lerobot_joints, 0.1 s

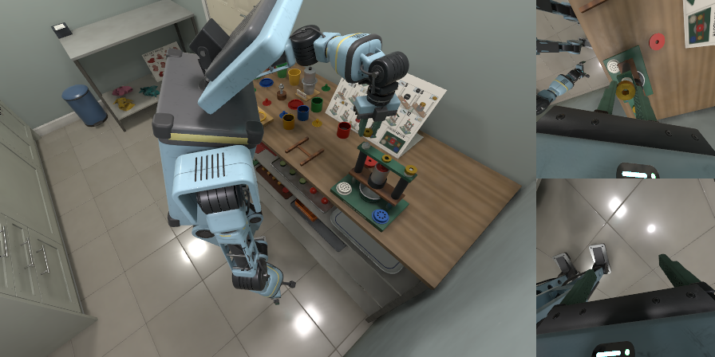R joints 19 23 -73 41 24 -21 52, 118 -300 393, 0 0 -100, -2 -100 0, 110. L joints 122 -1 -88 66 -77 98 155, 495 -56 1141, -1 0 -100, 100 -6 -1, 30. Torso joints 474. Base. Camera 142 -610 1716, 2 60 -80, 99 -14 -8
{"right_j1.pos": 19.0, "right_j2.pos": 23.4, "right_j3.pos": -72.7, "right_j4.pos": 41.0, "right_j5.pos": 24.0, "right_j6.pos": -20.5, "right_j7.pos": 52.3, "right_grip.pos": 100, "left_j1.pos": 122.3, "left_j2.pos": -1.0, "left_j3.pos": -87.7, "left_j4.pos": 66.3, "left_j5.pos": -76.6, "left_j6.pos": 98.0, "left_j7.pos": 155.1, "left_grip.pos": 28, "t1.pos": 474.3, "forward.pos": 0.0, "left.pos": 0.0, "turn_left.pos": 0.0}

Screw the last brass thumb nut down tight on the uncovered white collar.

{"right_j1.pos": 18.9, "right_j2.pos": 23.4, "right_j3.pos": -72.7, "right_j4.pos": 41.0, "right_j5.pos": 23.9, "right_j6.pos": -20.6, "right_j7.pos": 52.3, "right_grip.pos": 100, "left_j1.pos": 121.5, "left_j2.pos": -2.9, "left_j3.pos": -88.5, "left_j4.pos": 64.2, "left_j5.pos": -77.4, "left_j6.pos": 96.6, "left_j7.pos": 158.2, "left_grip.pos": 0, "t1.pos": 474.3, "forward.pos": 0.0, "left.pos": -0.1, "turn_left.pos": 0.0}
